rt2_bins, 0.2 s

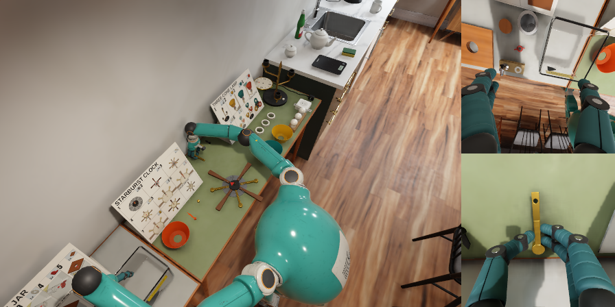R 678 -323 19, 0 1 -100, 13 99 1, 8, tips 0 -14 146, 12 11 147, -12 11 147. L 519 480 291, 0 0 -100, 0 -100 0, 126, tips 0 75 145, 12 -74 147, -12 -74 147. Base. Camera 102 469 1298, 24 -55 -80, -92 -40 0

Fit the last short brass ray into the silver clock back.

0 128 128 128 128 128 128 255 128 134 126 128 126 127 128 124 127 128 128 128 128 128 128 0 128 128 128 128 128 128 128 128 128 128 128 128
